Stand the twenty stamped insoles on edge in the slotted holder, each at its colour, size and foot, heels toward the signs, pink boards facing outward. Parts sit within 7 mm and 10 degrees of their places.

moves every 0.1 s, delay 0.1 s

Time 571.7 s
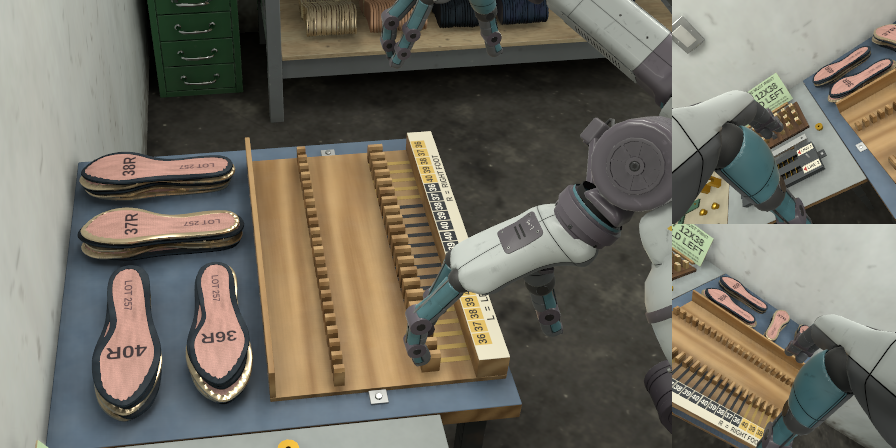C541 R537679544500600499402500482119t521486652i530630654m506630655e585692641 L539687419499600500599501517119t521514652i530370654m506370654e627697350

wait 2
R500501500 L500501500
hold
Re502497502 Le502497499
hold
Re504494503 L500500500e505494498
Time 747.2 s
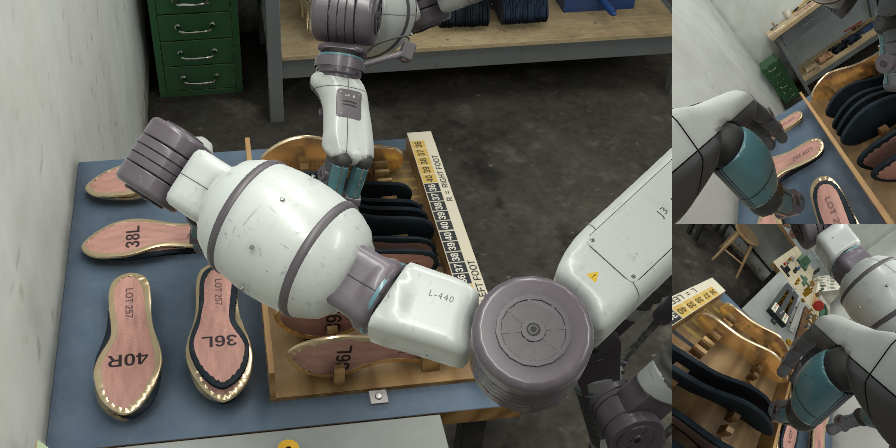C541 R495711501474596491515495401036t521530653i530585655m505586655e530705629 L451717502498599515512515402073t521489653i530395655m505395654e547683409

R471491546493499494500 L485513548494500500500e474496538
R472492546493499494500 L486515544494500500500
R472492546493499494500 L490524533495500500500
R471490545493499494500 L494530521497500501500
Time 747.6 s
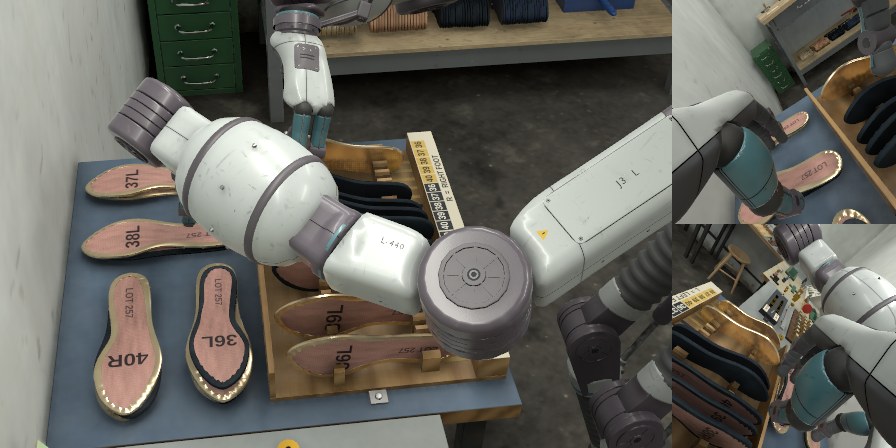C541 R484706519483597481516484403036t521529653i530586655m505587655e536702643 L444724521499600506512506401073t521489653i530395655m505395654e536681425

R472492545494500494500 L498536508
R472492544494500494500 L500534502
R472491545494499494500 L500521499
R472492545494499494500
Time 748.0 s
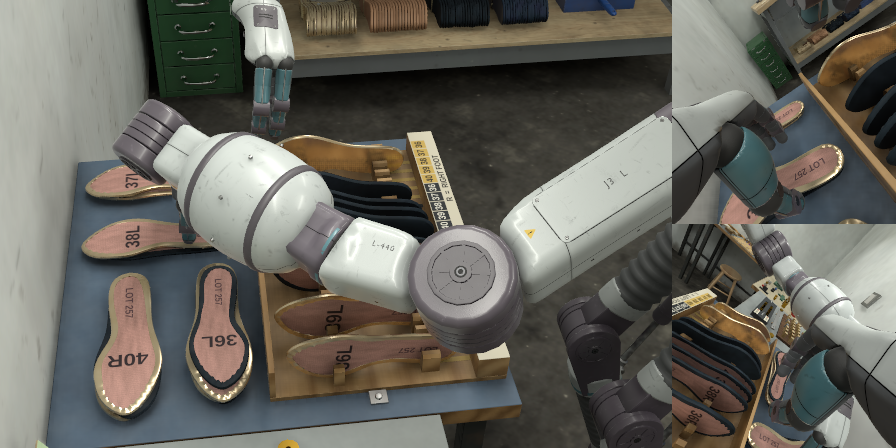C541 R472702537492595471515473405036t521529653i530586655m505587655e540699651 L443737525499600504512504401074t521489653i530395655m505395654e535687432

R472492546494499494500e502491508 L499500500
R472493545494499494500e499491506
R471492545494499494500e496491503
R473494542494500494500
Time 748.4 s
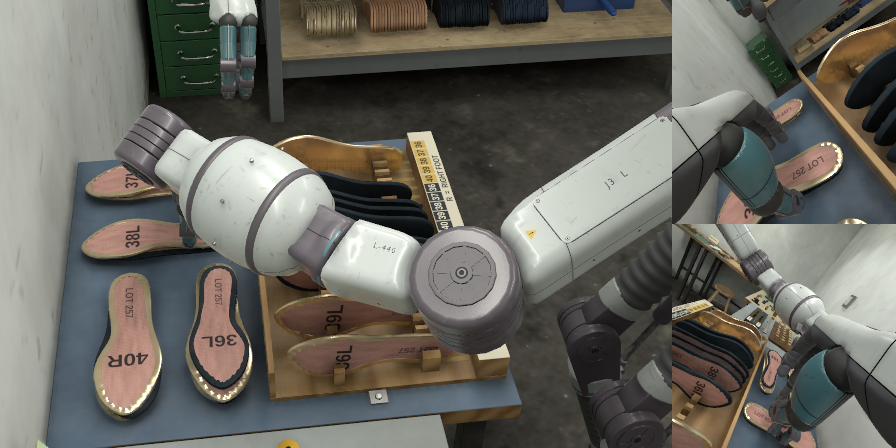C541 R460699555501593462514462408036t521529653i530586655m505587655e541696655 L443738525498600504512504401074t521489653i530395655m505395654e535687432

R483494527
hold
R500500499501500500500
hold
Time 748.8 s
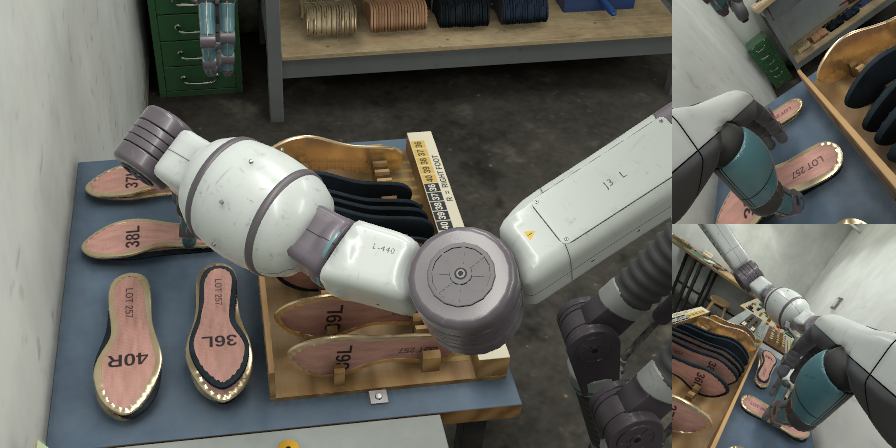C541 R454697564505591458512458410036t521529653i530586655m505587655e540694655 L443738525498600504512504401074t521489653i530395655m505395654e535688432

hold
hold
hold
L500510501t500495500i500503500m500503500
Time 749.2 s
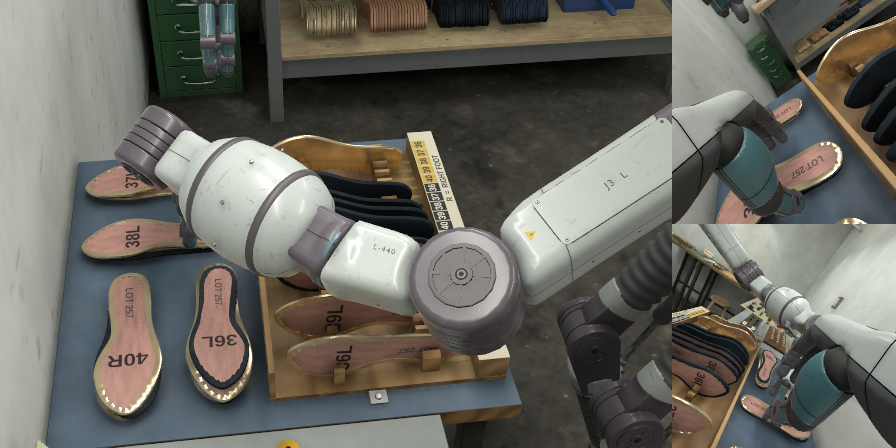C541 R454697564506591458512458410036t521529653i530586655m505587655e539694654 L443738525498600504512504401074t521489653i530395655m505395654e535688432

L500520501t500494500i500505500m500505500
L501523501i500505500e502507504
L500515501t500496500i500505500m500505500
L500506501t500496500i500505500m500505500
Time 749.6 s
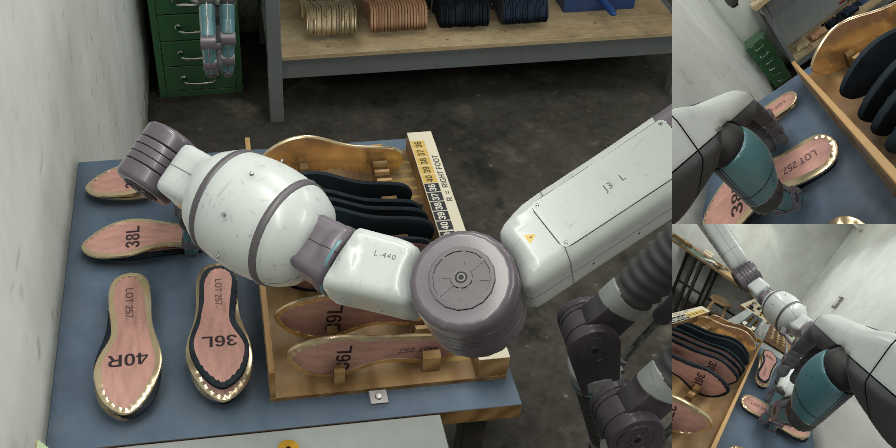C541 R454697564506591458512458410036t521529653i530586655m505587655e540694654 L443745525498600504512504401063t522483653i530400655m505399654e536690433

Li500505500m500505500
L500500500t500501500i500505500m500505500
Li500505500m500505500
Li500505500m500505500
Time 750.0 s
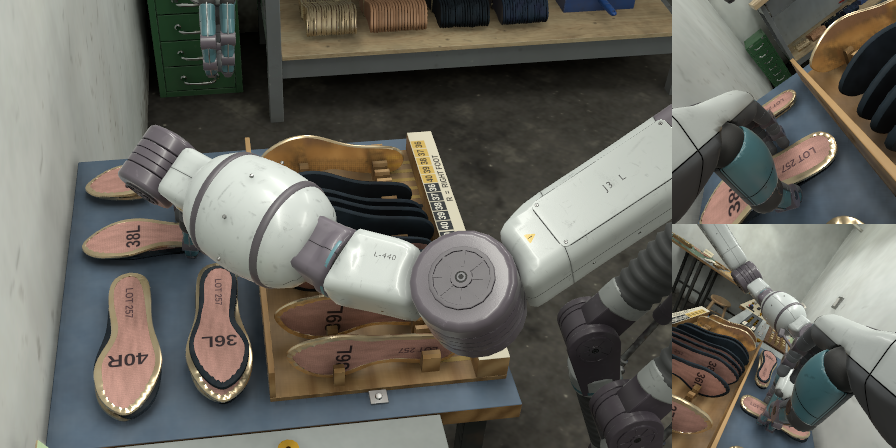C541 R454697564505591458512458410036t521529653i530586655m505587655e540694654 L443746525498600504512504401055t522482653i530406655m506406654e536690434

Li500505500m500505500
Li500505500m500499500
Lt500494500i500502500m501500500
Lt501485498i500506498m500503499
L500498500t501478497i500511497m500507498
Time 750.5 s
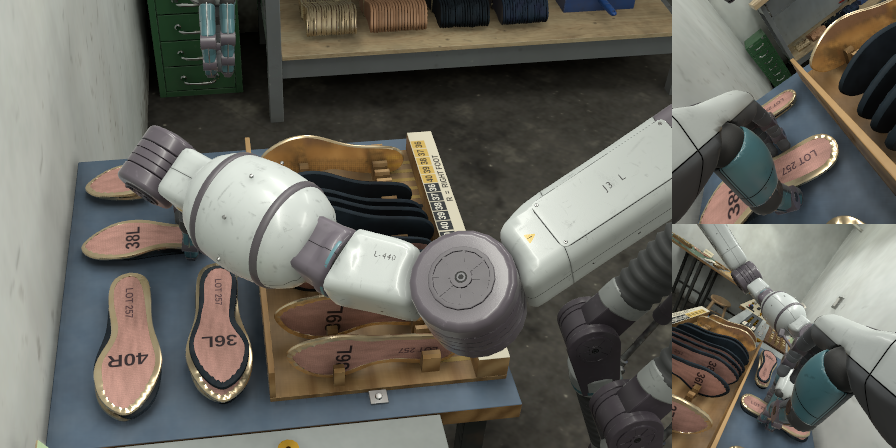C541 R454697564506591458512458410036t521529653i530586655m505587655e540694654 L443746525498600504512504401054t521484653i530411655m506408654e536690434

L501491499502500500500t501478497i500514497m500507498
L502481497505500500500t501478497i500515497m500508498
L505474493510500501500
L508470489514501501500
